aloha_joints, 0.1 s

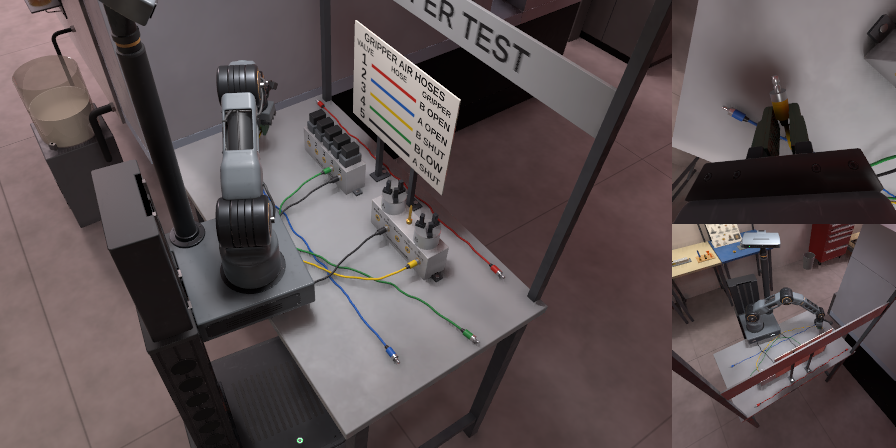R joints -70 51 79 -4 40 21, 264 543 96, 10 15 -98, 79 -61 -1, 15. Torso joints 583. Base. Camera -90 -847 1227, 27 61 -75, 91 -41 0
[-1.225, 0.882, 1.380, -0.070, 0.703, 0.367, 0.16, 0.583, 0.000, 0.000, 0.000]

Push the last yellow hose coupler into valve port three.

[-1.175, 0.827, 1.479, -0.105, 0.668, 0.510, 0.00, 0.583, 0.000, 0.000, 0.000]
